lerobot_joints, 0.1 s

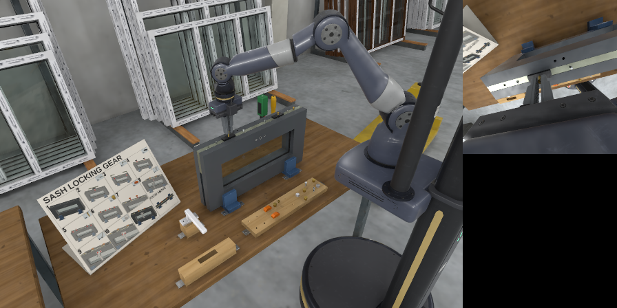R joints -46 49 55 0 76 46, 461 411 1066, -1 -1 -100, 0 -100 1, 8. Torso joints 588. Base. Camera -336 953 1629, 67 -47 -57, -60 -80 -6
{"j1.pos": -45.6, "j2.pos": 49.3, "j3.pos": 55.2, "j4.pos": 0.0, "j5.pos": 76.0, "j6.pos": 45.9, "grip.pos": 7, "t1.pos": 587.9, "forward.pos": 0.0, "left.pos": 0.0, "turn_left.pos": 0.0}

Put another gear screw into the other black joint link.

{"j1.pos": -45.6, "j2.pos": 49.7, "j3.pos": 55.7, "j4.pos": 0.0, "j5.pos": 75.0, "j6.pos": 45.9, "grip.pos": 0, "t1.pos": 587.9, "forward.pos": 0.1, "left.pos": 0.2, "turn_left.pos": 0.0}
